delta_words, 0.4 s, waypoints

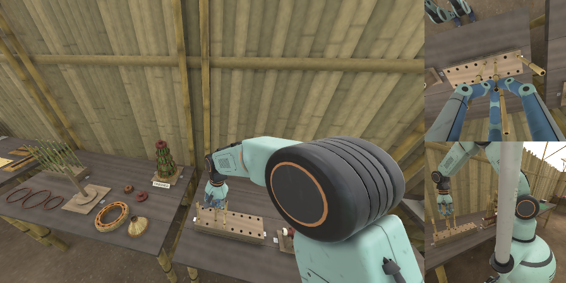R 18 590 376, 0 100 0, -56 0 83, 6, tips 0 -9 146, 10 6 146, -10 5 146. Base. Head 11 34. Camera 854, 0 56 83, 100 0 0

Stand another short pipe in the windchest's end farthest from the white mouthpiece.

R up 78 near 2 tipaway 0 open 4t500518490i476486484m524488484
